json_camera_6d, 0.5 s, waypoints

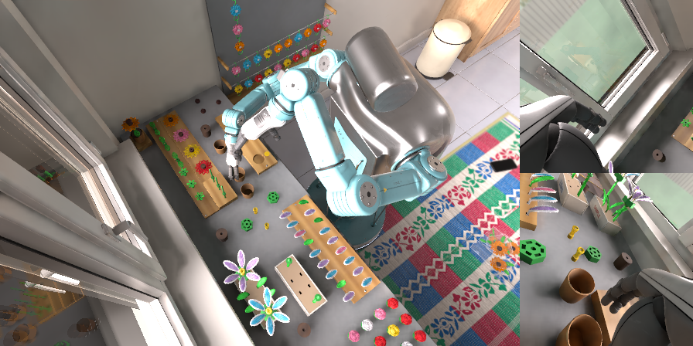R -93 -20 1333, 5 47 88, -19 87 -45, 72, tips 15 3 125, 24 90 126, 6 90 125. L -6 -74 860, 4 47 88, 91 -39 17, 96, tips 15 12 123, 21 -106 124, 4 -106 125. Base. Camera 1248, -3 -47 -88
{"right": {"position": [-0.093, -0.020, 1.333], "rotation": [0.981, 0.142, -0.129, -0.186, 0.873, -0.450], "gripper": 0.072, "thumb": [0.015, 0.003, 0.125], "index": [0.024, 0.090, 0.126], "middle": [0.006, 0.090, 0.125]}, "left": {"position": [-0.006, -0.074, 0.860], "rotation": [-0.419, -0.796, 0.437, 0.907, -0.386, 0.168], "gripper": 0.096, "thumb": [0.015, 0.012, 0.123], "index": [0.021, -0.106, 0.124], "middle": [0.004, -0.106, 0.125]}, "base": [0.000, 0.000, 0.000]}

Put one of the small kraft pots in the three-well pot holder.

{"right": {"position": [-0.090, 0.004, 1.373], "rotation": [0.981, 0.149, -0.122, -0.189, 0.871, -0.454], "gripper": 0.072, "thumb": [0.015, 0.003, 0.125], "index": [0.024, 0.091, 0.126], "middle": [0.006, 0.091, 0.125]}, "left": {"position": [-0.006, -0.075, 0.860], "rotation": [-0.419, -0.796, 0.437, 0.907, -0.385, 0.168], "gripper": 0.096, "thumb": [0.015, 0.012, 0.123], "index": [0.021, -0.106, 0.124], "middle": [0.004, -0.106, 0.125]}, "base": [0.000, 0.000, 0.000]}
